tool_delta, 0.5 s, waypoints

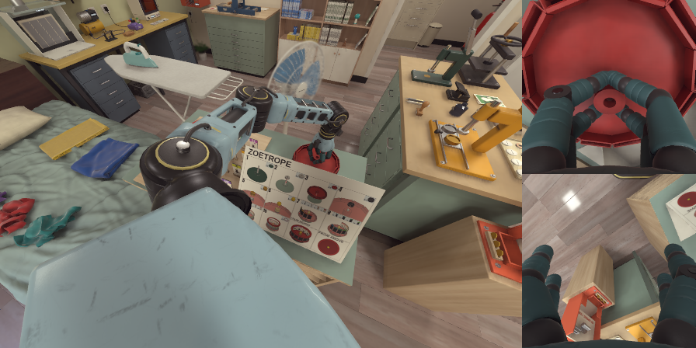R 423 266 -69, 0 100 0, -52 0 85, 112, tips 19 -66 131, 19 66 131, -19 66 131, -19 -66 131. L 242 576 498, -2 100 -1, 50 0 -87, 0, tips 19 3 129, 19 -4 130, -19 -9 129, -19 9 130. Base. Head 59 54. Camera 670, 0 81 59, 100 0 0

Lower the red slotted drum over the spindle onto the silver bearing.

R500500500500500500500 L500500513t499491496i500517490m500517491r500481490 B500500500 E499500
